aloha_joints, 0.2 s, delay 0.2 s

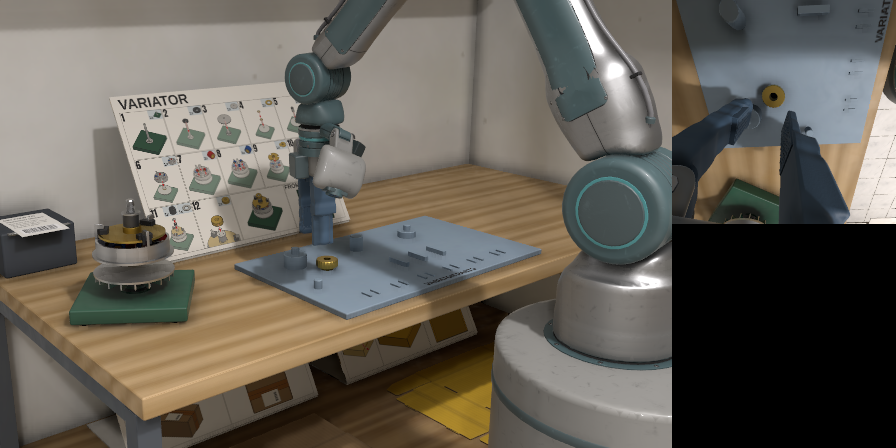R joints -8 23 114 -1 44 -60, 506 65 74, -1 -2 -100, -94 35 0, 40. Torso joints 107. Base. Camera -422 889 460, 71 -65 -28, -68 -74 1
[-0.144, 0.405, 1.985, -0.026, 0.763, -1.048, 0.44, 0.107, 0.000, 0.000, 0.000]

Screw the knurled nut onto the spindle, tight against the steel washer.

[-0.102, 0.416, 2.033, -0.006, 0.691, -1.053, 0.48, 0.107, 0.000, 0.000, 0.000]
